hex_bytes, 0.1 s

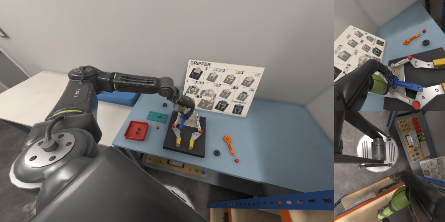R 201 668 -231, 18 76 -63, -23 65 72, 96, tips 15 -12 123, 21 106 124, 4 106 125, -13 107 122, -28 104 102. L 102 474 381, 1 100 0, -97 1 -23, 6, tips 16 -36 125, 24 -57 126, 6 -58 125, -10 -43 55, -22 -42 51. Base. Head 33 49. Camera 1423, 0 76 65, 100 0 0

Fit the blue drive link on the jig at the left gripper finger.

8008008008008008000008008008008008008008008008008008008008008008008057FF814800800800FFF800800800800800800800800800800800800800800800800800800800800
